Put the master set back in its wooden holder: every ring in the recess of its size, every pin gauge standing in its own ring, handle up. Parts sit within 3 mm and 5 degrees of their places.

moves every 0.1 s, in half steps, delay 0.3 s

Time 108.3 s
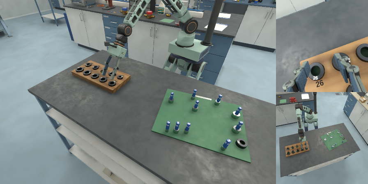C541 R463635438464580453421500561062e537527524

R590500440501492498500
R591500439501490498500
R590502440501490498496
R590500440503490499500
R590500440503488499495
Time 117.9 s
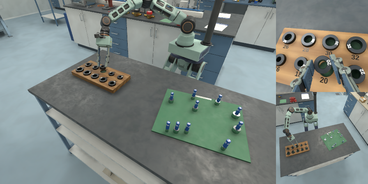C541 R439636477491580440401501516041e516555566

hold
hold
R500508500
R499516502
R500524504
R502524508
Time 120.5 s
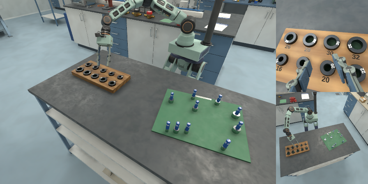C541 R443631475490580440401500516053e519549566

R591496439508500498500
R591498439510500499493
R589498439510498499500
R589496439511498497482
R588496441511500497500
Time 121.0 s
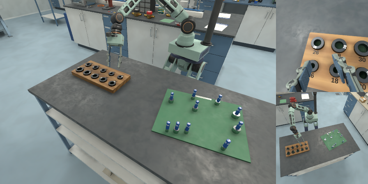C541 R467628459491584446401500517053e528534557

R589496439511500497490
R590498440513500498500
R591498439513500498500
R589496439511500497500
R590496440511498497500
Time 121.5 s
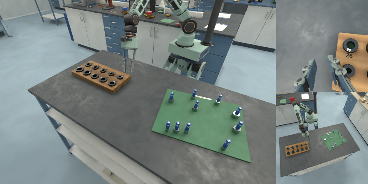C541 R491627443492589455401500516029e538523540

R591496439511498497500
R589496439510500499500e529494443
R590496438510500499500e528498445
R591498439510500499500e528502442
R591500439510500499500
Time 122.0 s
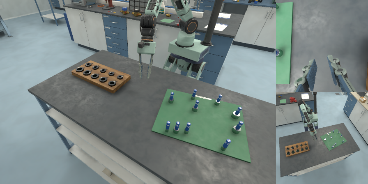C541 R516626426494593465401500516029e548519523

R589500439507500499500
R584502444505500498500
R576506450
R555514462
R533518477
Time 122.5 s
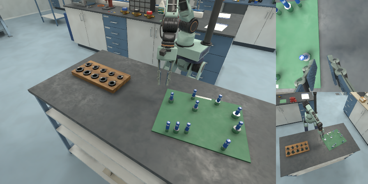C541 R540626410495596473401500516029e555521508

R515514490
R504508497
hold
hold
hold
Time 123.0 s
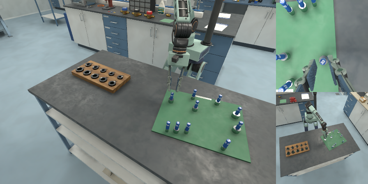C541 R548629404495596473401500516029e558523502

R499512502
R499526502
R500540500
R500544500
R500532500
R499518502
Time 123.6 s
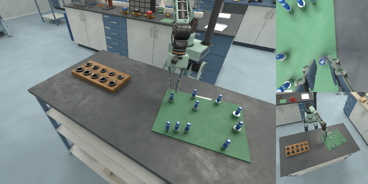C541 R548633404496596473401500516029e557524500

hold
hold
R500498500500500500471
hold
hold
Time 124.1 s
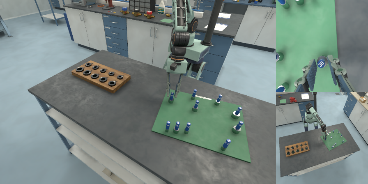C541 R548639405496596473401500516029e556526499

hold
hold
hold
hold
hold
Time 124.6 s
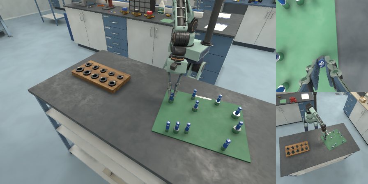C541 R548639405496596473401500516015e556526499

R497490501
R491478504
R465470517
R438472529500502500500
R415478537500506500500e466496541
R402480544500508500500e465498542
R400486548500510500500e470500538
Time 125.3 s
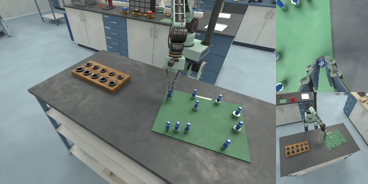C541 R541634408495596473401500517015e554524503

R400488548500512500500
R400488545500514500500
R399488547500516500500
R399488547500516500500
R401490546501516503500
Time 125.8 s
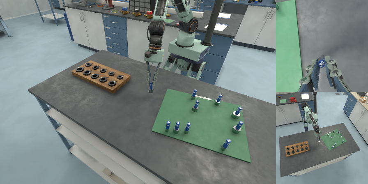C541 R514630420493596473404501527015e546524513

R399490547501516503500
R400488548500516500500
R401488546500516500500
R401490546499516502500
R402488544499516502500e465526517
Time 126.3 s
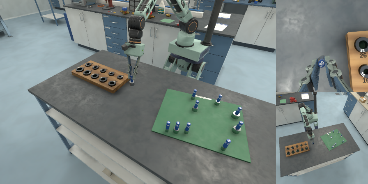C541 R487627433489596475409501541015e539527519

R401488546499514502500
R399490547500514500500
R399490547502514501500
R399490547501512503500
R401492546499510502500
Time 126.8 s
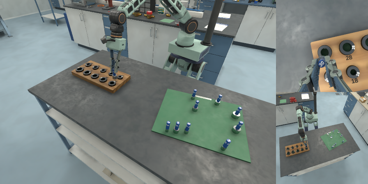C541 R460624445486596476415501553015e529535523

R405494543499508502500
R415500537499506502500
R439506528
R462512515
R481510505501500503500
